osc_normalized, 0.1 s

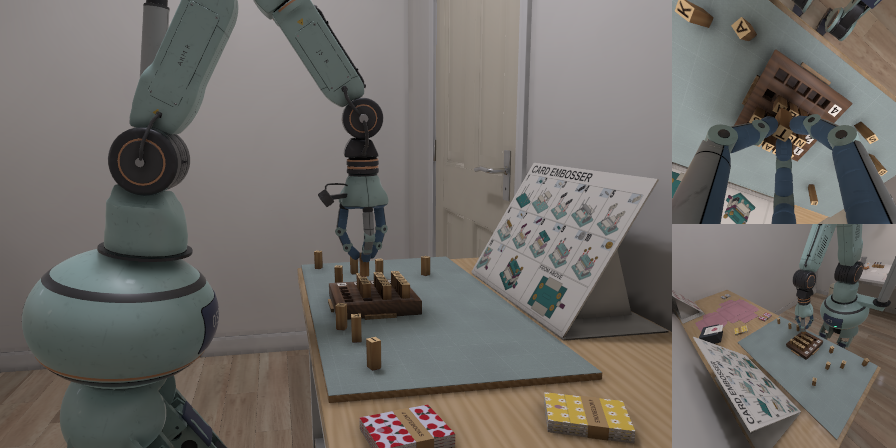R 355 -22 126, 0 1 -100, -4 100 1, 16, tips 0 -16 147, 14 8 147, -14 8 147. Base. Camera 189 -1007 364, 11 98 -18, 99 -12 -3

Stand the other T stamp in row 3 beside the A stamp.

[-0.005, -0.029, -0.018, -0.005, -0.004, -0.023, 0.98, 0.000, 0.000, 0.000, 0.000, 0.000, 0.000, 0.000, 0.000, 0.000, 0.000, 0.000, 0.000]
